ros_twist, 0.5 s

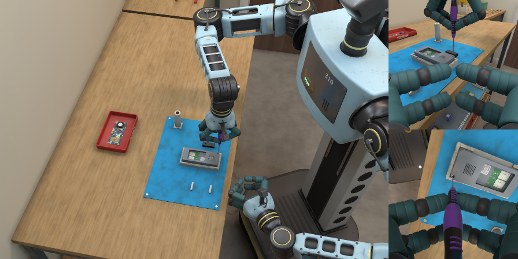R 391 -47 85, 0 -2 -100, 99 -16 1, 3, tips 18 -10 107, 19 9 108, -19 5 109, -19 -4 109. L 379 108 76, 11 -99 -12, -99 -11 0, 3, tips 19 10 109, 19 -10 109, -19 -10 109, -19 10 109. Base. Camera 707 680 1135, -19 -59 -79, -95 31 0

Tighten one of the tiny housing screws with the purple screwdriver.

right_twist: {linear: {x: -0.023, y: 0.024, z: -0.005}, angular: {x: -0.01, y: 0.00, z: -1.40}}
right_gripper: {position: 0.000}
right_thumb: {thumb_x: 0.000, thumb_y: 0.000, thumb_z: 0.000}
right_index: {index_x: 0.000, index_y: 0.000, index_z: 0.000}
right_middle: {middle_x: 0.000, middle_y: 0.000, middle_z: 0.000}
right_ring: {ring_x: 0.000, ring_y: 0.000, ring_z: 0.000}
left_twist: {linear: {x: 0.000, y: 0.000, z: 0.000}, angular: {x: 0.00, y: 0.00, z: 0.00}}
left_gripper: {position: 0.003}
left_thumb: {thumb_x: 0.000, thumb_y: 0.000, thumb_z: 0.000}
left_index: {index_x: 0.000, index_y: 0.000, index_z: 0.000}
left_middle: {middle_x: 0.000, middle_y: 0.000, middle_z: 0.000}
left_ring: {ring_x: 0.000, ring_y: 0.000, ring_z: 0.000}
cmd_vel: {linear: {x: 0.000, y: 0.000}, angular: {z: 0.000}}
